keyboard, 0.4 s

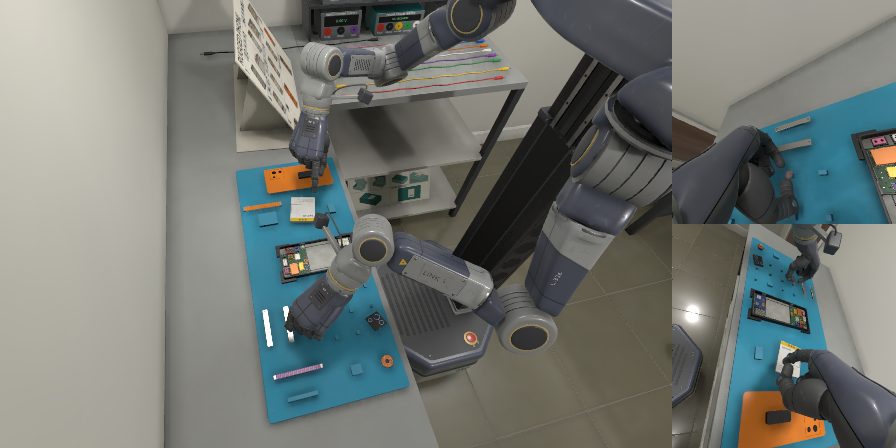R -11 643 620, 5 98 18, -26 19 -95, 0, tips 33 78 94, 29 110 121, 5 40 64, -10 37 59, -22 38 55. L -12 698 256, 0 100 0, 78 0 62, 7, tips 17 -31 107, 18 -62 108, 6 -43 74, -10 -40 66, -21 -39 60. Base. Camera 1518, 4 82 57, 100 -5 0

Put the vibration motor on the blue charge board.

L> f8 thumb 0 1 -1 index 0 1 -1 middle -1 0 0 ring -1 0 0 little 0 0 -1
